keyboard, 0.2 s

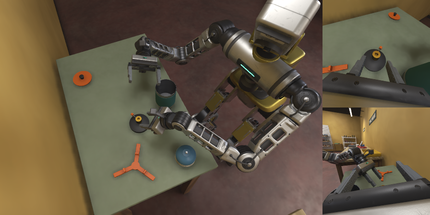R -70 747 553, 8 0 -100, -96 -25 -8, 110. L -68 879 435, -69 64 34, 45 0 89, 58. Base. Camera 961, 0 87 49, 100 0 0

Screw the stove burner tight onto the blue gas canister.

L> a2 f3 w1 l1
